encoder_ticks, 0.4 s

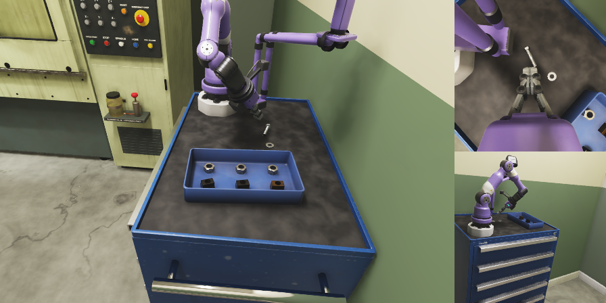R joints -49 27 115 -54 58 83, 24 230 1038, -64 -7 -77, -14 99 3, 0. Camera 513 714 1386, -51 -64 -58, -80 60 4
1491,2358,3352,1429,2703,2988,0

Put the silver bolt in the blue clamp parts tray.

1399,2428,3366,1457,2667,2950,32
